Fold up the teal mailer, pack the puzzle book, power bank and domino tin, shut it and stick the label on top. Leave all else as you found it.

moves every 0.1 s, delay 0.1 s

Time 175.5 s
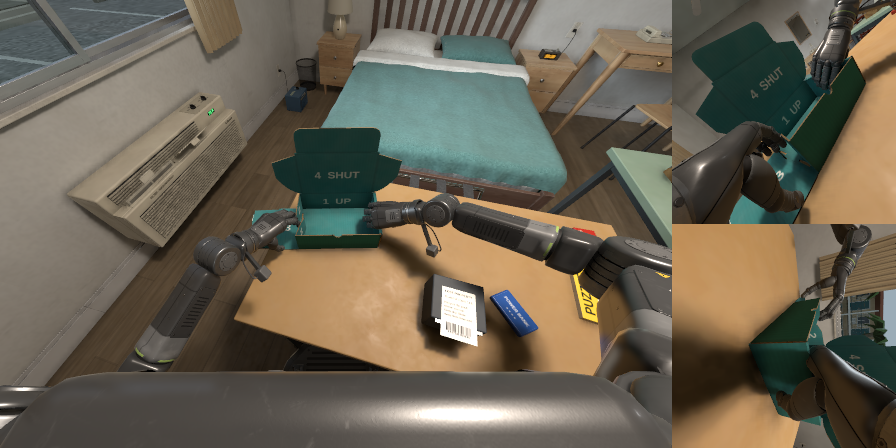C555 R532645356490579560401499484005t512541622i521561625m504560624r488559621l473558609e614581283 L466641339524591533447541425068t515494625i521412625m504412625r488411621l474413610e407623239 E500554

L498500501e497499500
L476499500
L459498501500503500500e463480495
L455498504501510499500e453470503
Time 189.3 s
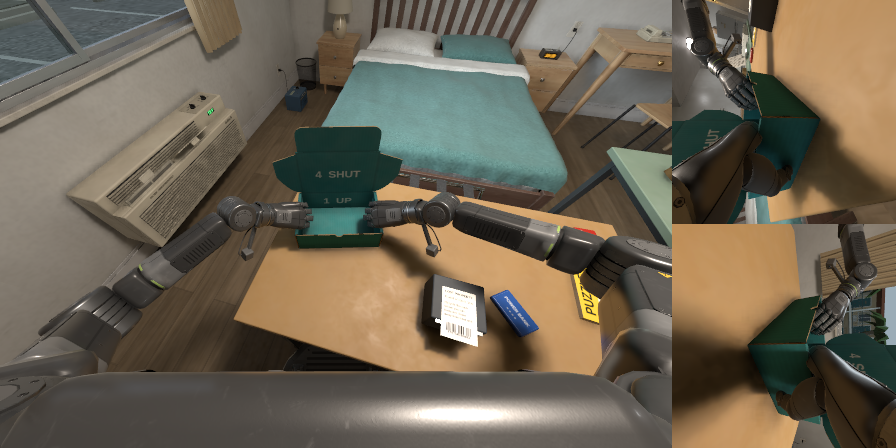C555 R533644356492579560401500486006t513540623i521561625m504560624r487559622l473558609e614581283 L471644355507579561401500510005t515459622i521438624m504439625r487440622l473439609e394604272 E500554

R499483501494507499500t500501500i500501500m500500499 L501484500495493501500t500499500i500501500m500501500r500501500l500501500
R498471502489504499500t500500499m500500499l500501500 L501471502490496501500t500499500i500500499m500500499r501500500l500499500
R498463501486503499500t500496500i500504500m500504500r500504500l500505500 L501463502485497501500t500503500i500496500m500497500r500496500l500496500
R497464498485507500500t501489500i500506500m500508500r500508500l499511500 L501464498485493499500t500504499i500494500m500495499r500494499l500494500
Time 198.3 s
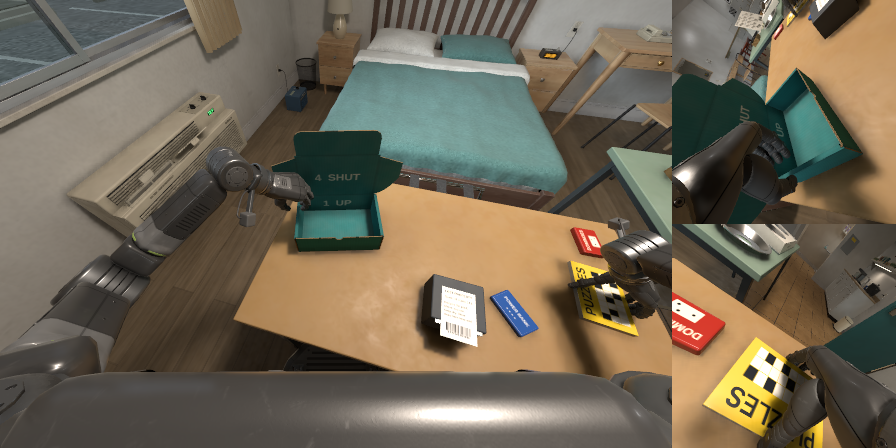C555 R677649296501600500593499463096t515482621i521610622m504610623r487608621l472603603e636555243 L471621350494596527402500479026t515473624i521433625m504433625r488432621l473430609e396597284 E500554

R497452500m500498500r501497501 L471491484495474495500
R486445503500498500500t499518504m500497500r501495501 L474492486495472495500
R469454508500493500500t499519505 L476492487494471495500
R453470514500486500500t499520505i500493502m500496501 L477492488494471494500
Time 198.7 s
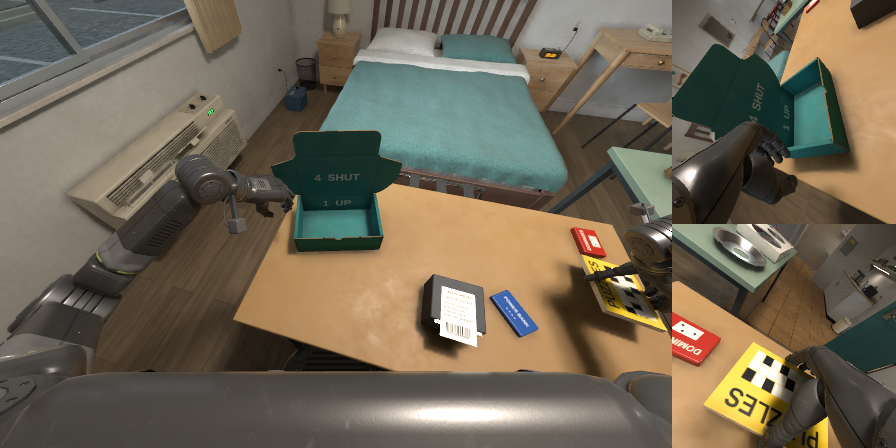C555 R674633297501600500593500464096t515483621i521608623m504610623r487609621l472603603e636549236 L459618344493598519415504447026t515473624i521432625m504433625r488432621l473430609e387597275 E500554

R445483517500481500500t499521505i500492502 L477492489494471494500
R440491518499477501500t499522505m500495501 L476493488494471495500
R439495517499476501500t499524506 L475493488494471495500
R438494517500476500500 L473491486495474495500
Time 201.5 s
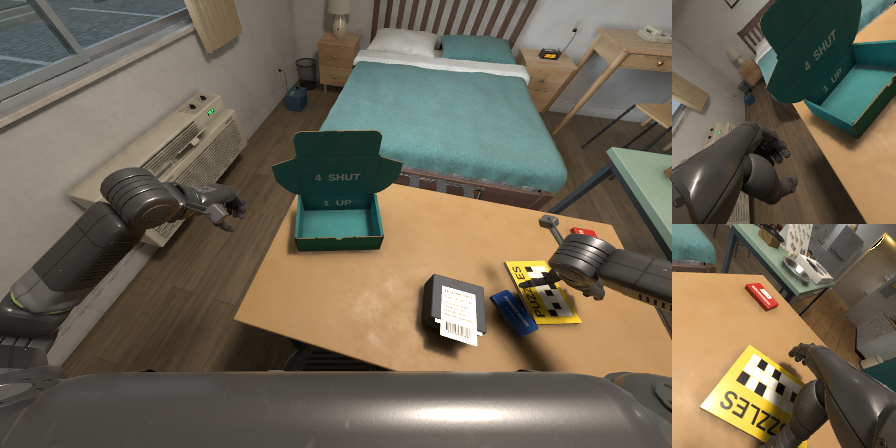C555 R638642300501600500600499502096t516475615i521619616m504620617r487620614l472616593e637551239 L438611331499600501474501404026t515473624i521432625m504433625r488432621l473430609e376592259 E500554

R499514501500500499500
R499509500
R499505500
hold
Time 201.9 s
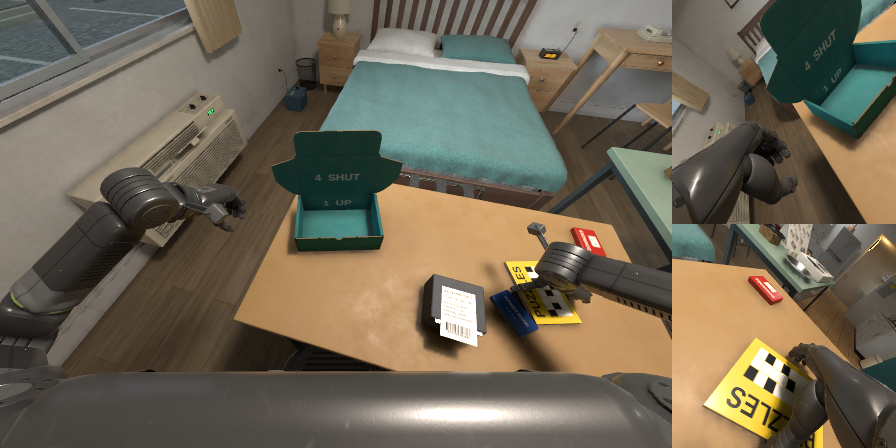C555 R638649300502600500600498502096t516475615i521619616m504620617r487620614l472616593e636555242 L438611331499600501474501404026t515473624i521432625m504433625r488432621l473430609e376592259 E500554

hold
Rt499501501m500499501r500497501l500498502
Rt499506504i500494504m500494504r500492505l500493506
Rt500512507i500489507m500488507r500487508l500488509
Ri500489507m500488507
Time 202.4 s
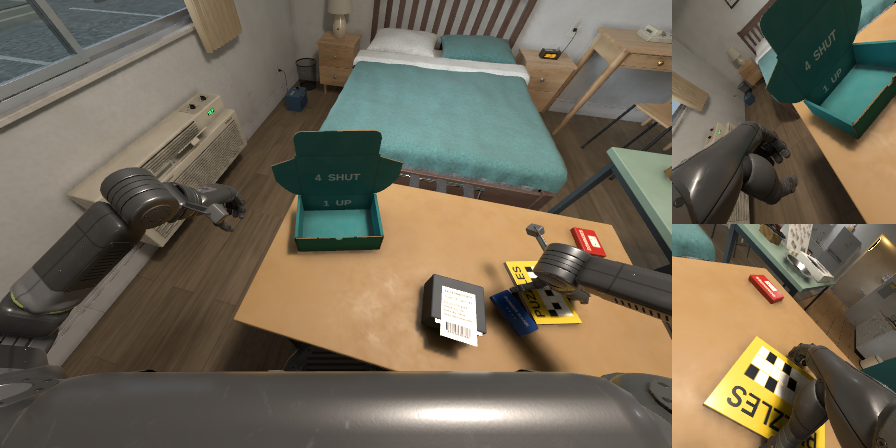C555 R638650300503600500600497502096t515475616i521619616m504619617r487619614l472615594e636555242 L438611331499600501474501404026t515473624i521432625m504433625r488432621l473430609e376592259 E500554

Ri500495503m500495503r500494503l500496503
Rt500497498i501500500m500494503r500499500l500498501
Rt500513504i500493502m500496500r500497501l500498501
Rt500533507i500484505m500492501r500496501
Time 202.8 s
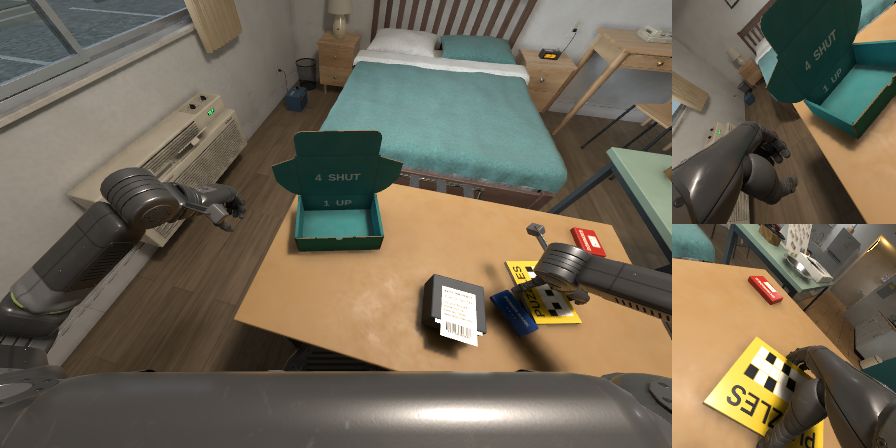C555 R639649300503600500600497502096t515480620i521611622m504611623r487609621l472605602e636555242 L438611331500600501474501404026t515473624i521432625m504433625r488432621l473430609e377592259 E500554

Rt501550506i499476505m500487501r500494502
Rt502554503i499472505m500486501r500491502
Rm500486502
Rr501490502
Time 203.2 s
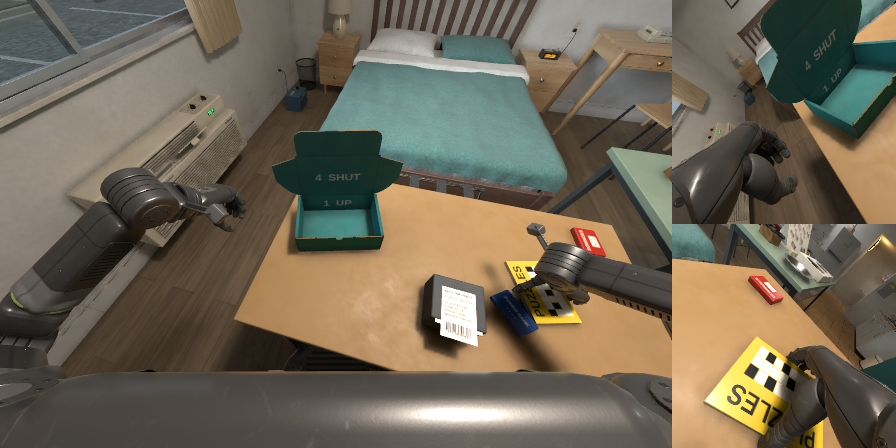C555 R639649300502600501600498502096t515485621i521610622m504609623r487609621l472603603e637555242 L438611331500600501474501404026t515473624i521432625m504433625r488432621l473430609e377592259 E500554

Rt501551503
Rt501550503r501491502
Rt501548503i500473505
Rt501545504i500475505m500488501r500492502
R500499500t501543504i500477505
R499494500t501541504i499478505m500489501r500494502
R499487501t500532505i500483504m500492501r501495501
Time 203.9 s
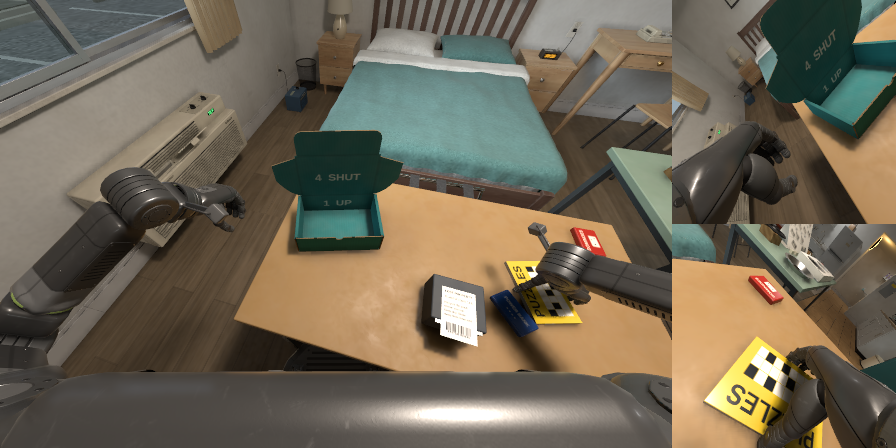C555 R638649300502600500600498502096t516484622i521609622m504609623r487609621l472603603e636555241 L438611331499600501474501404026t515473624i521432625m504433625r488432621l473430609e376592259 E500554

R499481501t498521505i500488504m500494501r501496501
R499483500t498514503i500490503m500496501r501497501
Rt498510503i500492503m500497501
R499497501t498515504i500489503m500495501r500495501
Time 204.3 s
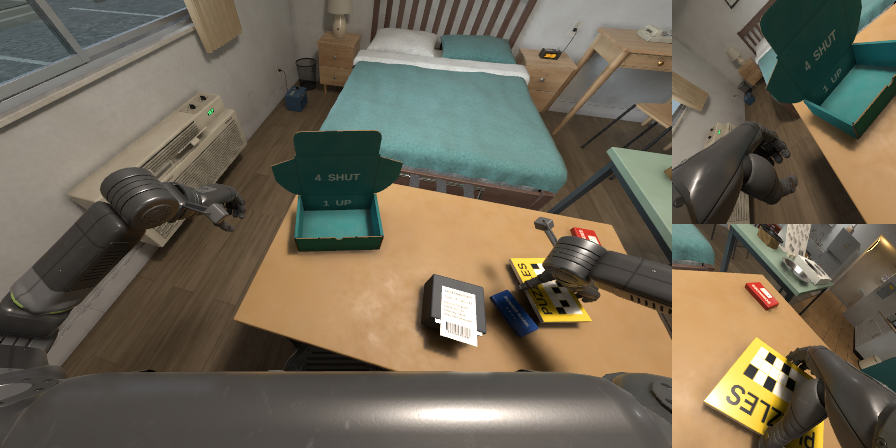C555 R638643300503600500600497502096t515483621i521610622m504610623r487609620l472603603e637552239 L438611331499600501474501404026t515473624i521432625m504433625r488432621l473430609e376592259 E500554

Rt499528506i500483505m500491502r500493502
Rt500541505i499478505m500489501r500493502
hold
R497493504t500540506
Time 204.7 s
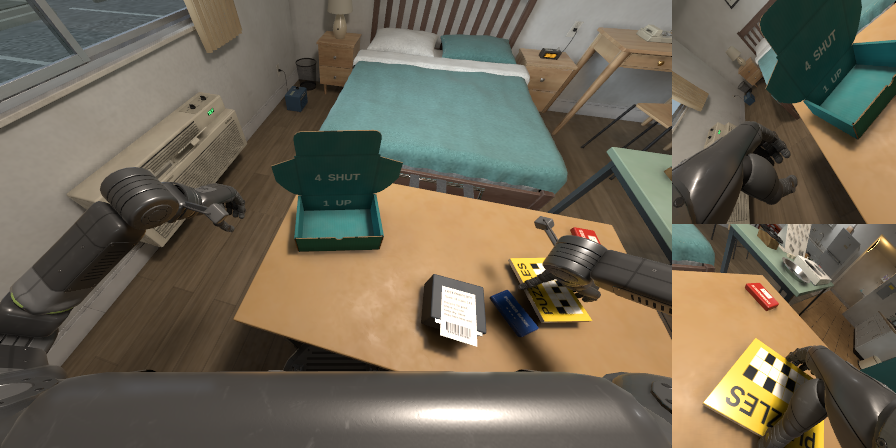C555 R638643300503600500600497502096t515483621i521609623m504609624r487608621l472603603e636552239 L438611331499600501474501404026t515473624i521432625m504433625r488432621l473430609e376592259 E500554

R490477517t500539505m501489501r501492502
R481465528500497500500i500478505m501489502
R471464534499488500500
R464471533499479500500t499537505i500479505
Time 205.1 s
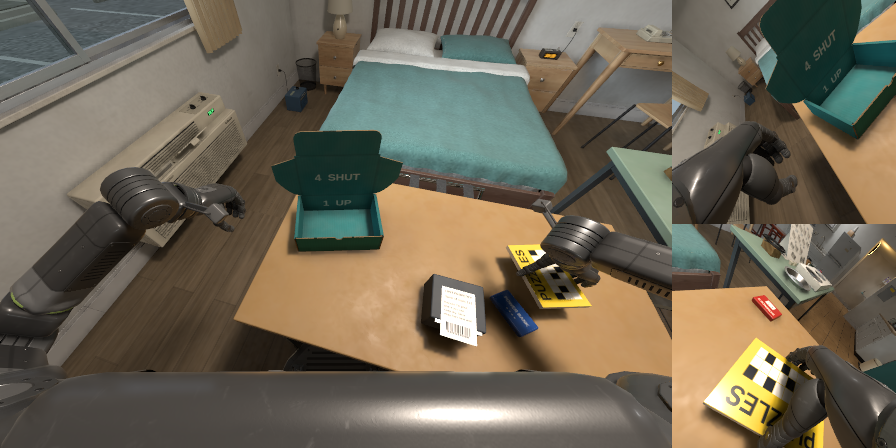C555 R633633308503600500600497505096t515484621i521609622m504609624r487608621l472603603e636553241 L438611331499600501474501404026t515473624i521432625m504433625r488432621l473430609e376592259 E500554

R458480531500475500500
R454488529500474500500t499535505i499480505m500490501r500493502
R451493528500474500500t499533506i499481505
R450495528500475500500e494511526
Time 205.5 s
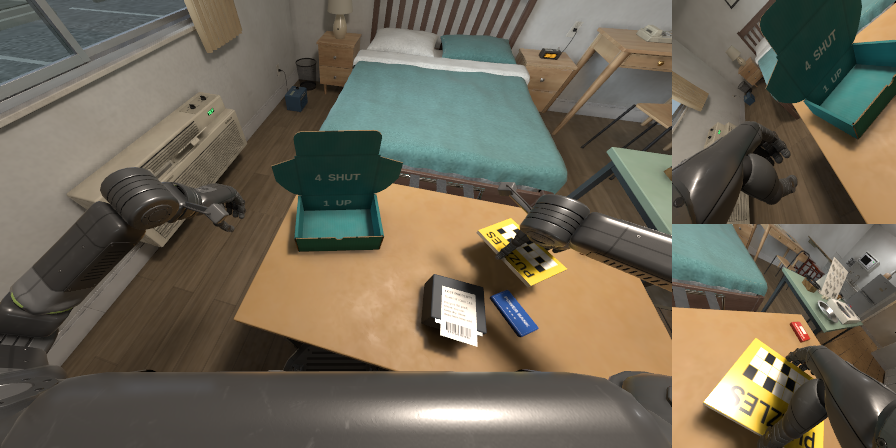C555 R615626321503600500591498540096t515483621i521609623m504609624r487608621l472603603e636557247 L438611331499600501474501404026t515473624i521432625m504433625r488432621l473430609e376592259 E500554

R449495528501475501500t499532506e492511527
R449494528501474501500t499531505i500483504m501491501
R450496525500474500500t499530506m501492501
R450495525500475500500
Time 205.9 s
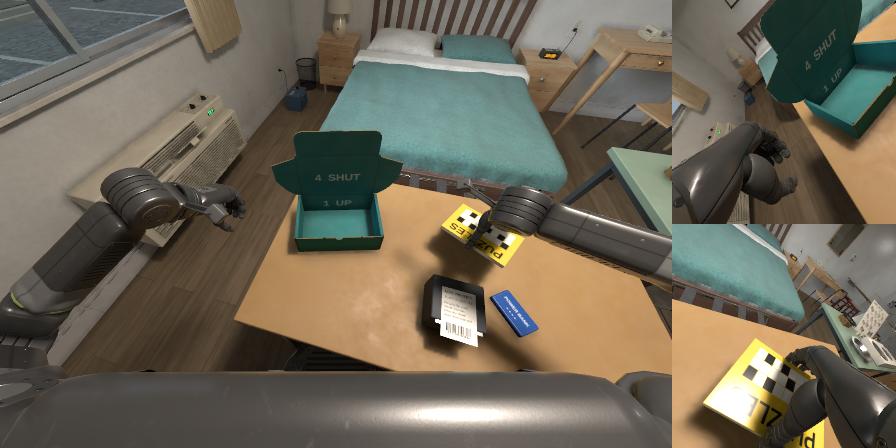C555 R594624333502600501570498571096t515483621i521608623m504608624r487608621l472603603e633563258 L438611331499600501474501404026t515473624i521432625m504433625r488432621l473430609e376592259 E500554

R448496522500475500500t499532506i499482505m500491502
R446497519500474501500t500533506
R446498513500475501500e485508526
R445498509501475500500t499531506i500483504e484506526
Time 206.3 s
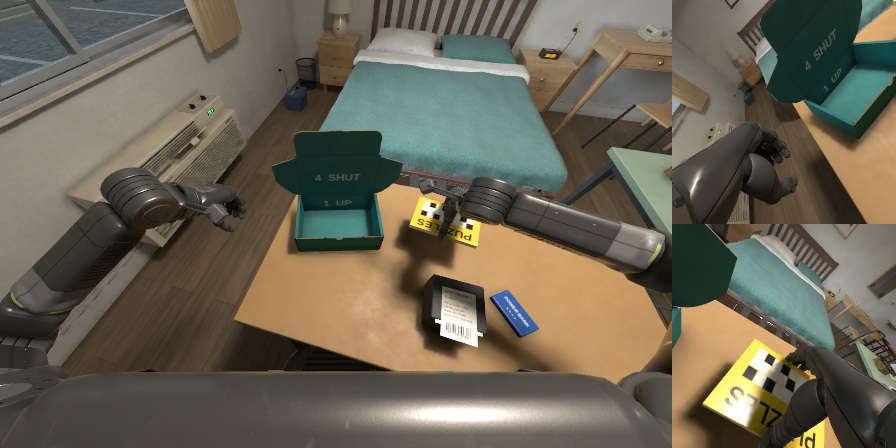C555 R572623342501600502539498592096t515482621i521608623m504608624r487608621l472603603e627568270 L438611331499600501474501404026t515473624i521432625m504433625r488432621l473430609e377592259 E500554

R443499505501474500500t499529506i500484504m501492501
R443499503500476501500t499527506i500485504m501493501
R443500502500482501500t499526506i500486504
R443500503500489500500e469511533
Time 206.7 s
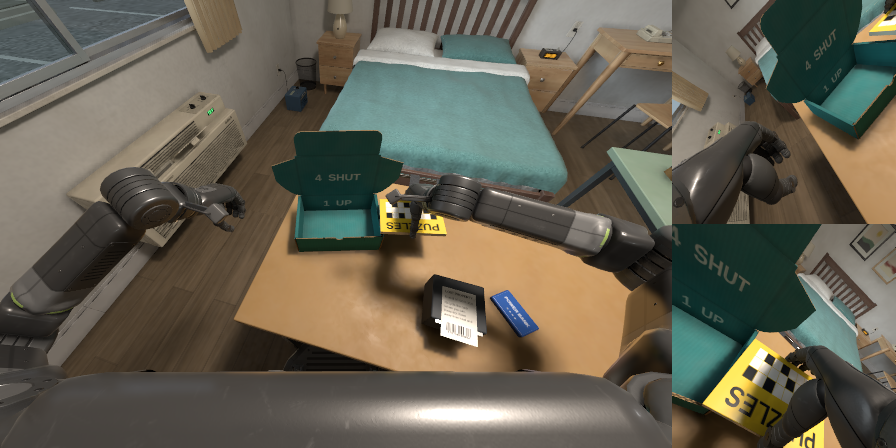C555 R549623344500600502505498600096t515482621i521608623m504608624r487608621l472603603e619572281 L438611331499600501474501404026t515473624i521432625m504433625r488432621l473430609e377592259 E500554

R442500503500495500500t500525506e461512536
R443499504i499487504r500494502e456512535
R442499503e450512533
R443499503t499524506m500494501e450510528
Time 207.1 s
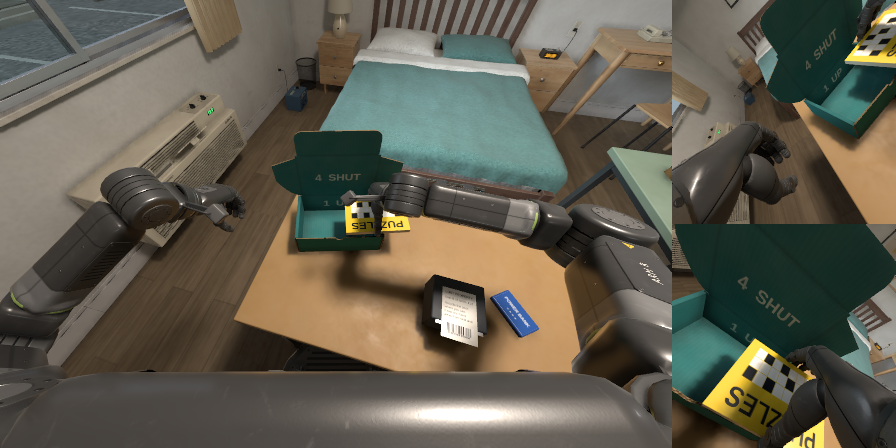C555 R524624346500600502498498600096t515482621i521608623m504608624r487608621l472603603e604577295 L438611331499600501474501404026t515473624i521432625m504433625r488432621l473430609e377591258 E500554

R443499503t499523505i500487503e448508525
R450499502t499522505i500488503e453506519
R471499501e473503510
Rt499525506i500487504
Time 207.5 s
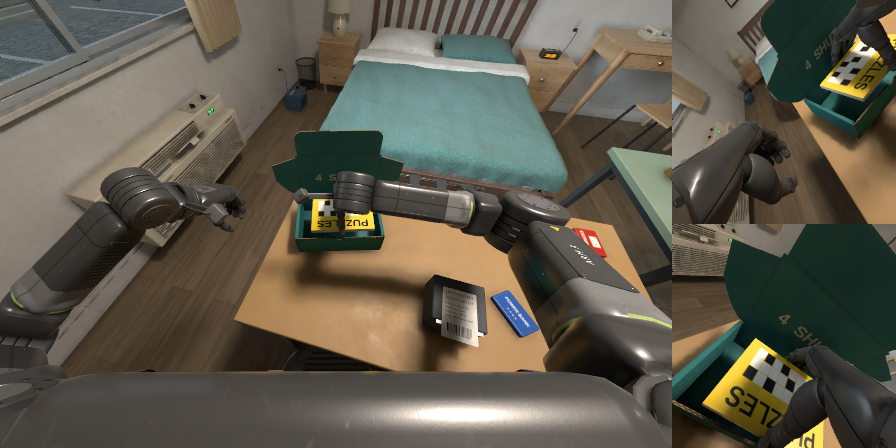C555 R502624348500600502498498600096t515482621i521608623m504608625r487607622l472603603e583581306 L438611331500600501474501404026t515473624i521432625m504433625r488432621l473430609e377592258 E500554

Rt499529506i499484504m500492501r500493502
hold
Rt499528506
Ri500485504
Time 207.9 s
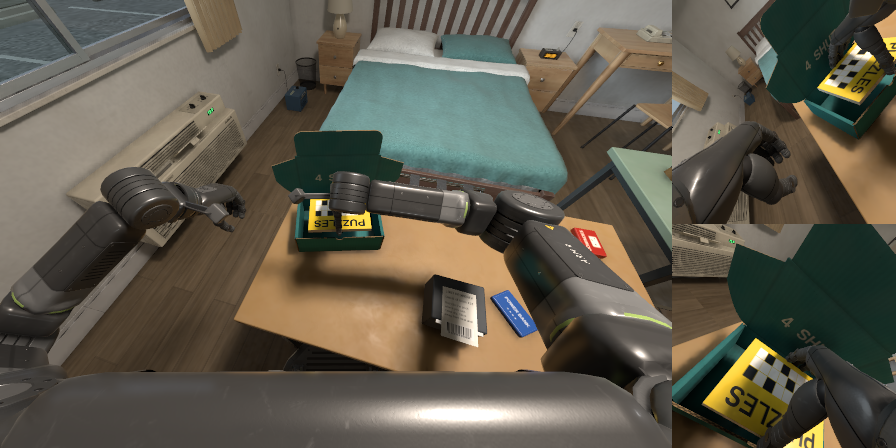C555 R502624348500600502498498600096t515482621i521608623m504608624r487607622l472603603e580581307 L438611331500600501474501404026t515473624i521432625m504433625r488432621l473430609e377592259 E500554

R501499498
hold
hold
hold
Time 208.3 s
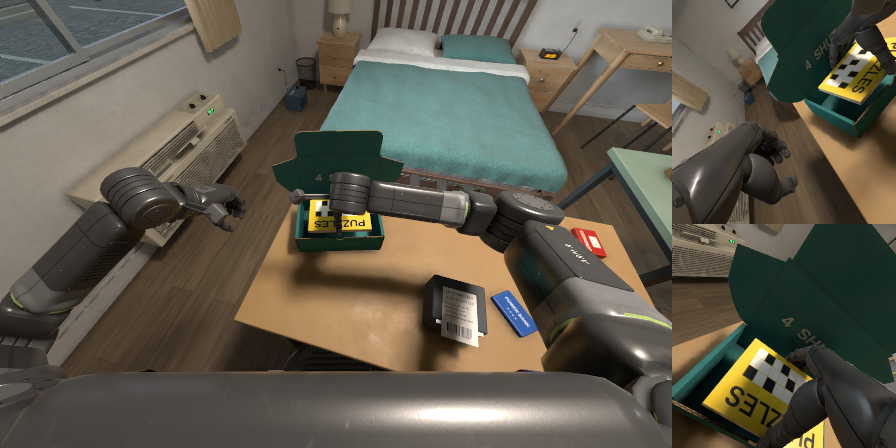C555 R502624347500600502498498600096t515482621i521608623m504608624r487607622l472603603e581581307 L438611331500600501474501404026t515473624i521432625m504433625r488432621l473430609e377591258 E500554

hold
R501504505499500500500
R501511510498500500500t499527506i500486504m501493501r501494501
R501525509
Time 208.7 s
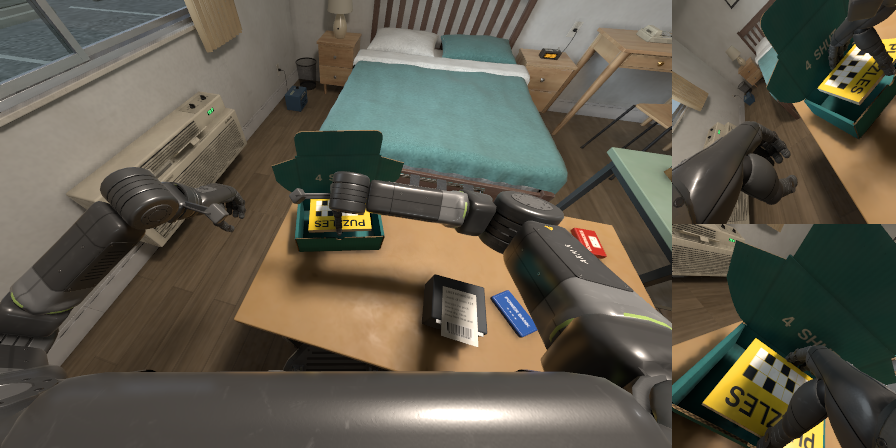C555 R502625349500600501498499600096t515482621i521608623m504608624r487607622l472603603e581581307 L438611331500600501474501404026t515473624i521432625m504433625r488432621l473430609e377591259 E500554

R501537504
R502543501
R502539500e498515493
R501528499t498526506e498509495
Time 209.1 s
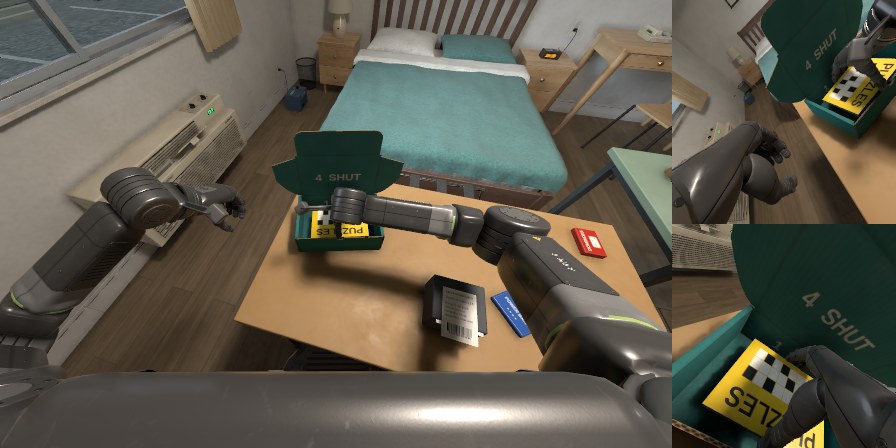C555 R502641351500600500498500600096t515482621i521608623m504608624r487607621l472603603e579587304 L438611331500600501474501404026t515473624i521432625m504433625r488432621l473430609e377591258 E500554

R500517499t499519505i500490503m500495501r500495501
R500507499t500506502i500497501m500498500r500499500
Rt500499500i500501500m500501500r500501500l500501500
Rt500499499i500501499m500502499r500502499l500502499
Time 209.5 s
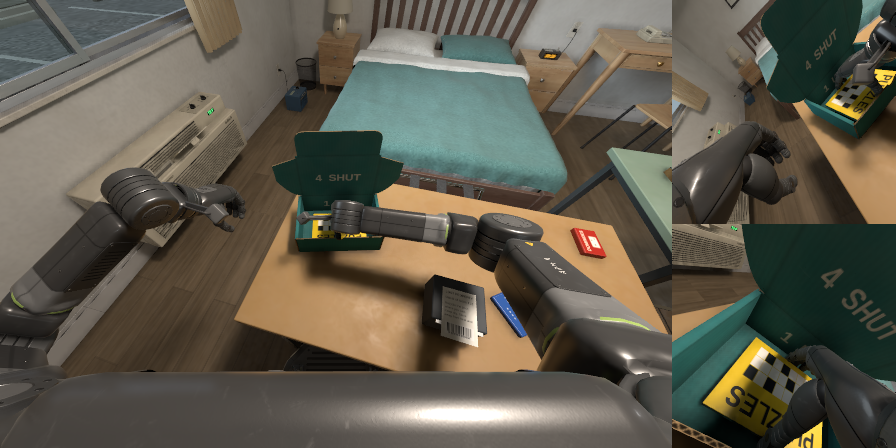C555 R502648351500600501498499600096t515481620i521609623m504608624r487608621l472603603e578590303 L438611331500600501474501404026t515473624i521432625m504433625r488432621l473430609e377592258 E500554

Rt500498499i500501499m500502499r500502499l500502498
Rt500498498i500504498m500502498r500502498l500503498
Rt500497498i500506496m500503498r500503498
Ri500507496m500502499l500501499
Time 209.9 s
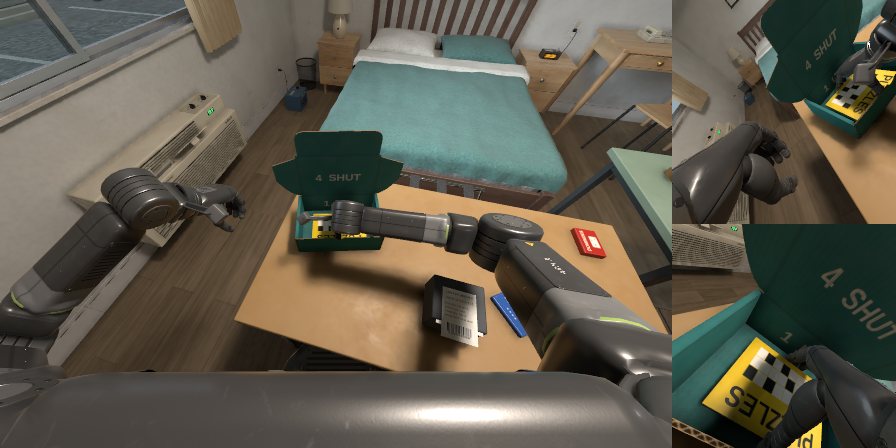C555 R502648351500600501498499600096t515479619i521611622m504611623r487610620l472606601e579591303 L438611331500600501474501404026t515473624i521432625m504433625r488432621l473430609e377592258 E500554

Ri500504497
Ri500502498
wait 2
R501498499
Rt499498499
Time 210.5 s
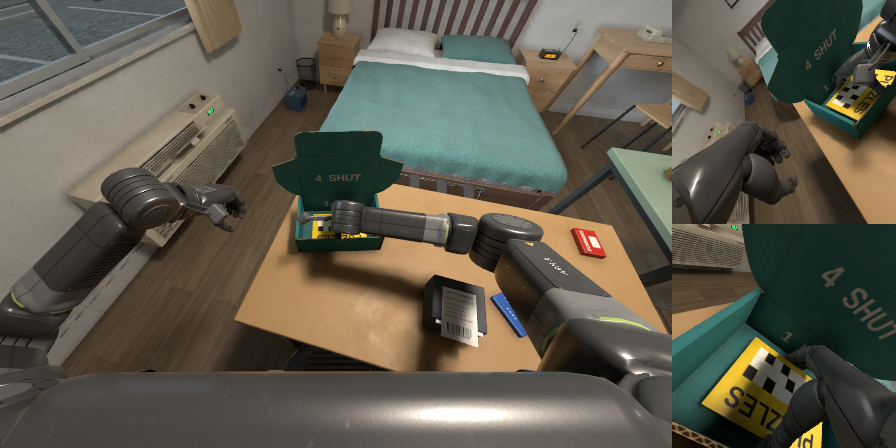C555 R502648351500600500498500600096t515478618i521611622m504612622r487612619l472606600e578591303 L438611331500600501474501404026t515473624i521432625m504433625r488432621l473430609e377592258 E500554

hold
hold
Rt500498498
R501498500m500502499
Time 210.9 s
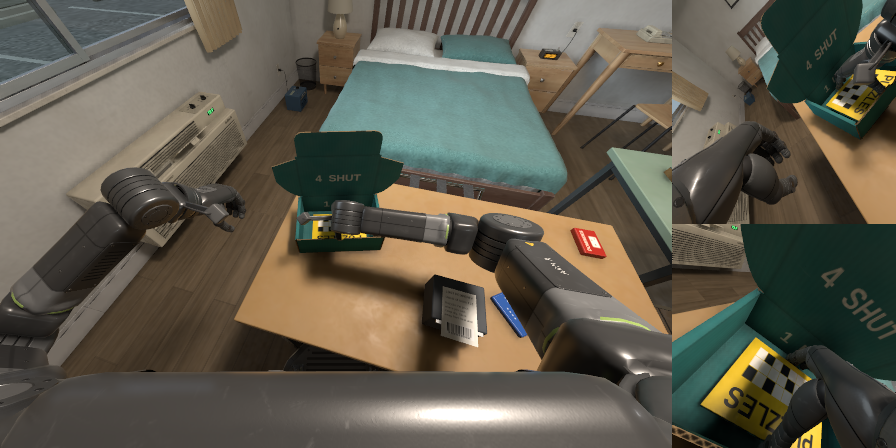C555 R502648351500600500498500600096t514478618i521611622m504611622r487612619l472606600e579591303 L438611331500600501474501404026t515473624i521432625m504433625r488432621l473430609e377592258 E500554

R501491501
R501484502t501501500i500494502m500498501r500498501l500498502
R500481501t500508505i500491503m500492503r500492503l500497503
R501481500t500511506m500489503r500489503
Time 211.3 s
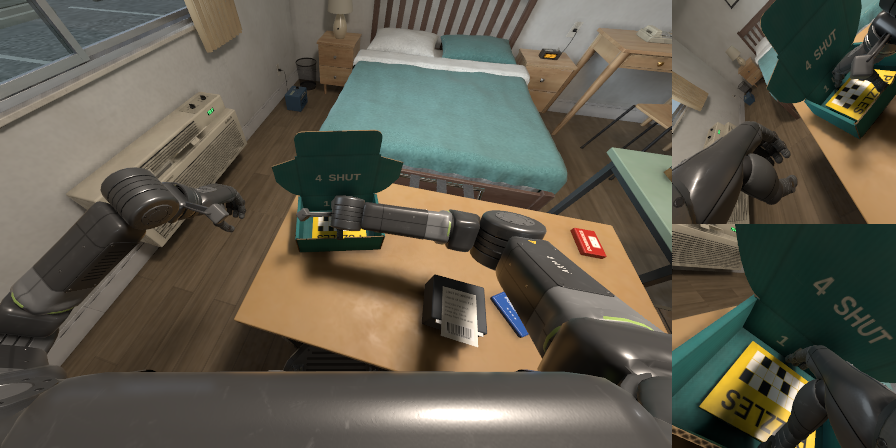C555 R502644352500600500498500600096t515478617i521606624m504610623r487611619l472606601e579589303 L438611331500600501474501404026t515473624i521432625m504433625r488432621l473430609e377592258 E500554

R501477499i500497500l500497502
R503472498t500508503i500500499m500497500r500495501l500497502e505486506
R515462495t500504502m500498500l500497502
R530457492
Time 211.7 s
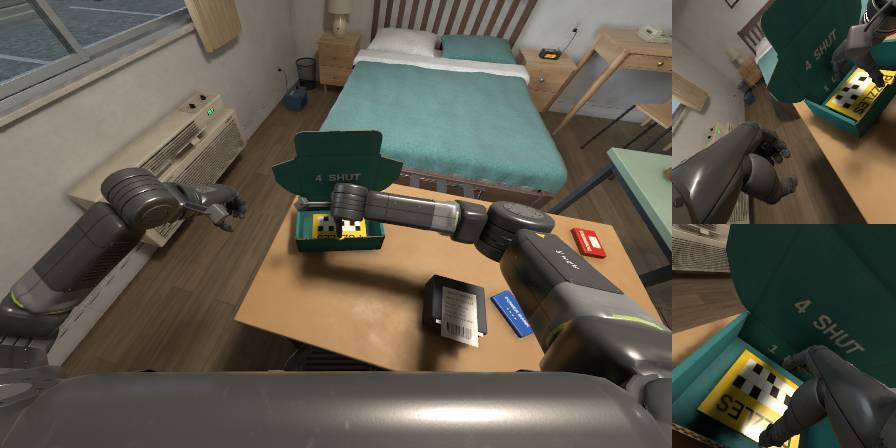C555 R503634351500600500498500600094t515489623i520595627m504601625r487601622l472602604e580585305 L438611331500600501474501404026t515473624i521432625m504433625r488432621l473430609e377592258 E500554

R548470491499503500500i501504498
R562486491499506500500t500504501e551488478
R569496491499512500500t500510502i500504499m500497500e550490473
R569497491500518500500t500502500i500507498m500499500e545490471
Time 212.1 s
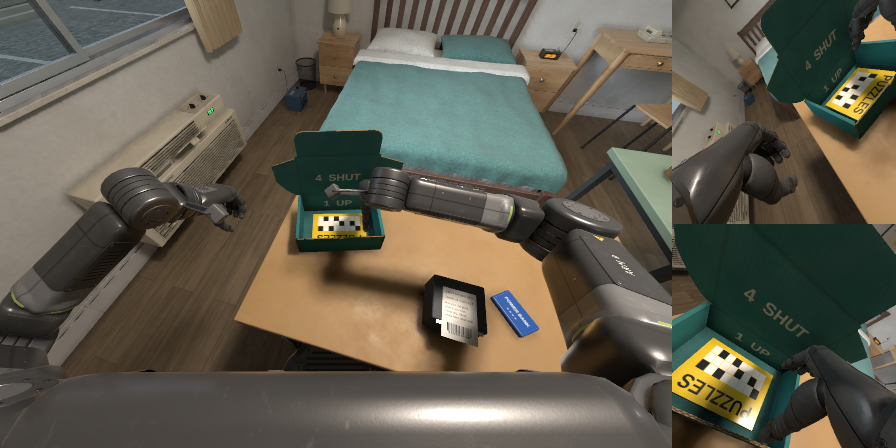C555 R524623347500600500504500600090t515493624i521595627m504600625r487600622l472600605e596579300 L438611331500600501474501404026t515473624i521432625m504433625r488432621l473430609e377592258 E500554

R567498491500521500500t500503500i500506498m500499500
R567498491500521500500t500513501i500498500m500497500
R567500488500521500500t500498500i500502499m500501500
R565501483500521499500i500505498
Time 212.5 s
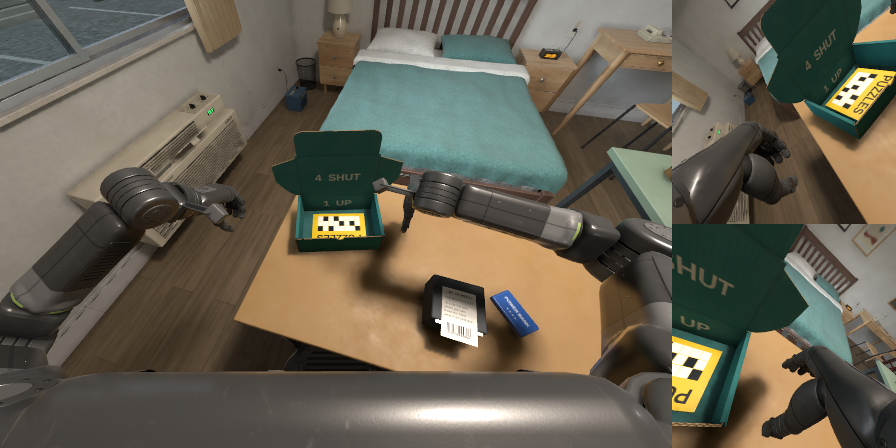C555 R552622344499600500534500594078t515502626i521594628m504597625r487600622l472600605e614575287 L438611331500600501474501404026t515473624i521432625m504433625r488432621l473430609e377591258 E500554

R562503474499521499500e531485461
R557504467499521500500e529482459
R557506463500521500500
R556506462500521500500
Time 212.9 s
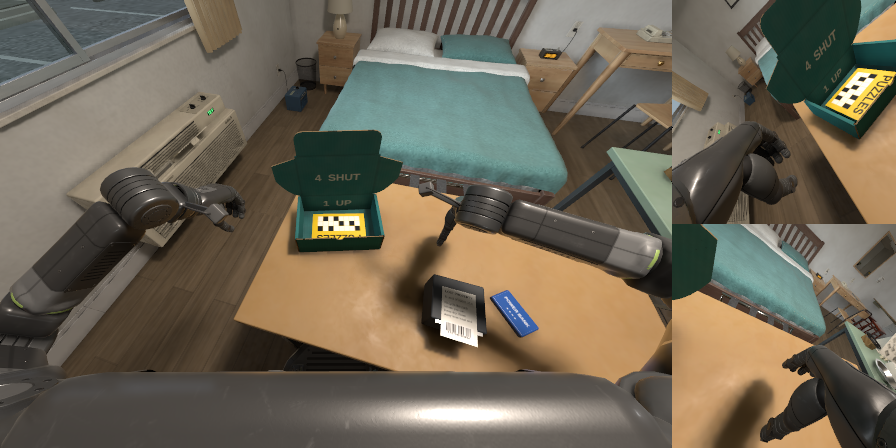C555 R578624332499600500561500579089t515494625i520596627m504599625r487600622l472600605e627569270 L438611331500600501474501404026t515473624i521432625m504433625r488432621l473430609e377591259 E500554

R556506461499521499500
R554507462499520499500
R555507462500521500500
R553507462500521500500
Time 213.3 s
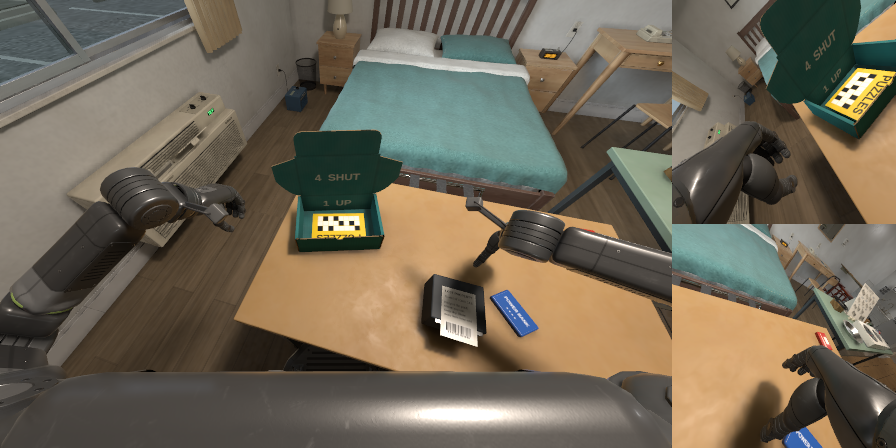C555 R601627316500600500582500558089t515494625i520596627m504599625r487600622l472600605e635560250 L438611331500600501474501404026t515473624i521432625m504433625r488432621l473430609e376592259 E500554

R545511458499520500500
R534516452499518500500
R510523449500511499500
R490526451
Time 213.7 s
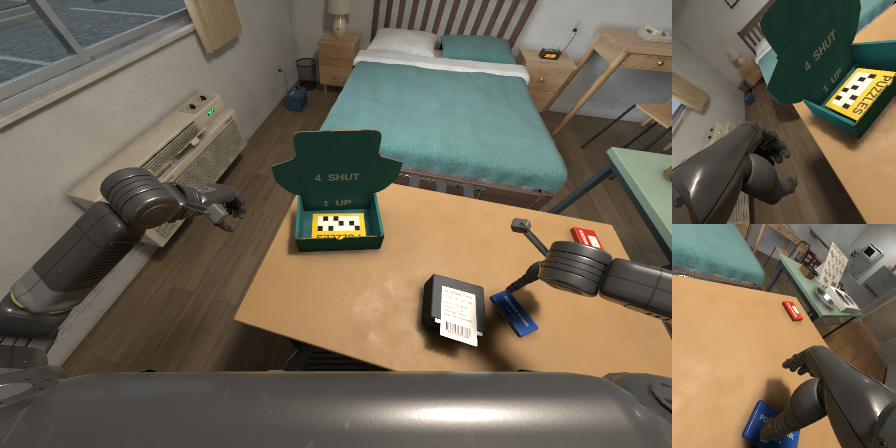C555 R618633297500600500594500533089t515494625i520596627m504599625r487600622l472600605e637547235 L438611331499600501474501404026t515473624i521432625m504433625r488432621l473430609e376592259 E500554

R486518469
R494506489
hold
hold
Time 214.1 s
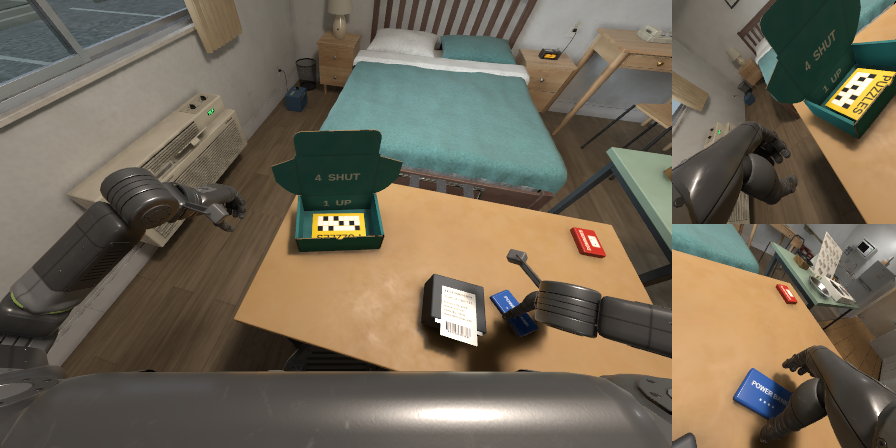C555 R614639286500600500595499532089t515494625i520597627m504599625r487600622l472600605e637546234 L438611331499600501474501404026t515473624i521432625m504433625r488432621l473430609e376592259 E500554

hold
hold
R499500502
hold
R499499502
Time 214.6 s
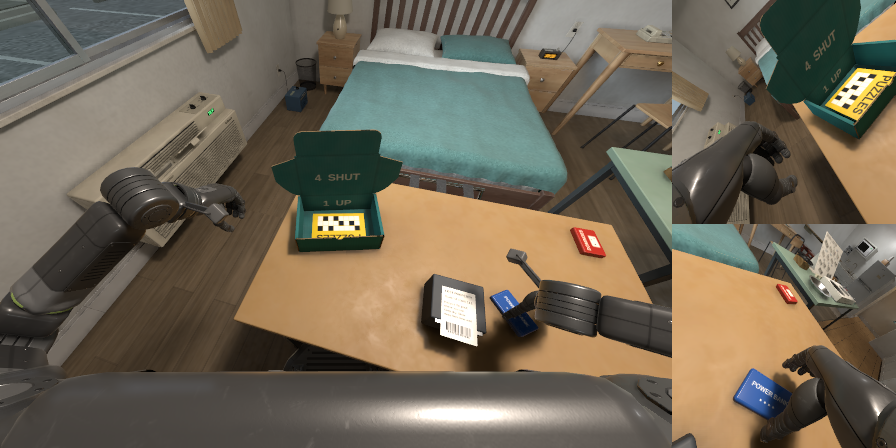C555 R614639286500600500595500532089t515494625i520597627m504599625r487600622l472600605e637546234 L438611331499600501474501404026t515473624i521432625m504433625r488432621l473430609e376592259 E500554

hold
hold
R497508500
R495516500
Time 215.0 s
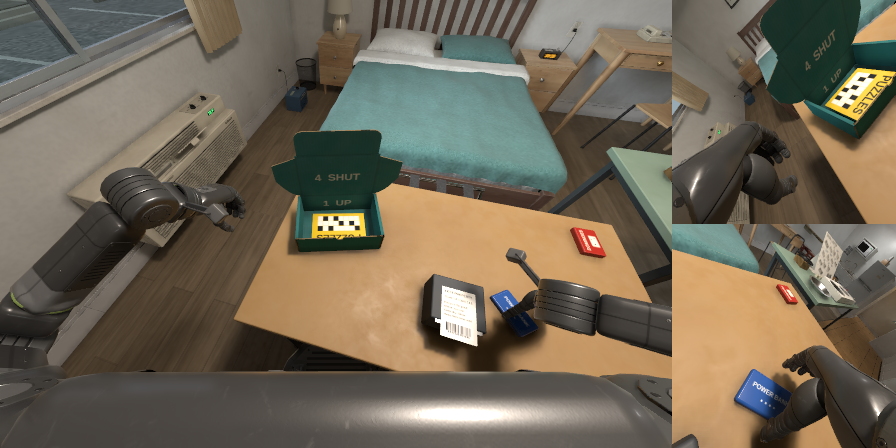C555 R614639286500600500595500532089t515494625i520597627m504599625r487600622l472600605e637546234 L438611331499600501474501404026t515473624i521432625m504433625r488432621l473430609e376592259 E500554

R496518500
R499515500
R500511500
R499507501
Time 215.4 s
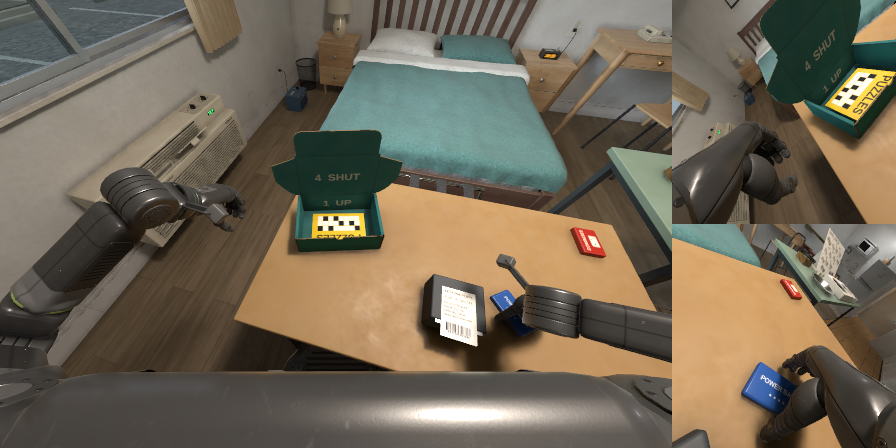C555 R613646286500600500595500532089t515494625i520597627m504599625r487600622l472600605e637551237 L438611331499600501474501404026t515473624i521432625m504433625r488432621l473430609e376592259 E500554

hold
R500500500
hold
Rt500504499i501502498m500494500r500495500l500497501
Rt500509499i501496498m500488500r500490500l500492503
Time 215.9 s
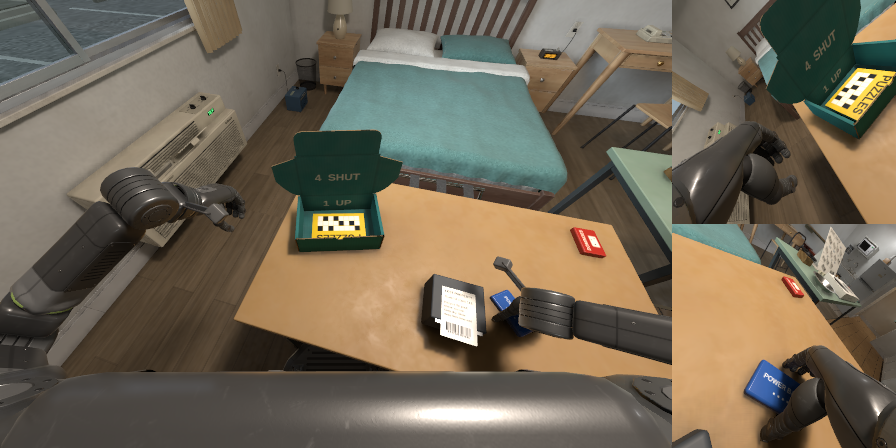C555 R613648286500600500595500532089t515494625i520597627m504599625r487600622l472600605e637553238 L438611331499600501474501404026t515473624i521432625m504433625r488432621l473430609e376592259 E500554

Rt500510499m500488500r500489500l500493503
Rt500511500i500491499m500488500r500489500l500499501
Rt500513500i500488500m500489500r500489500l500497501
Rt500511500i500486500m500495500r500490500l501492502
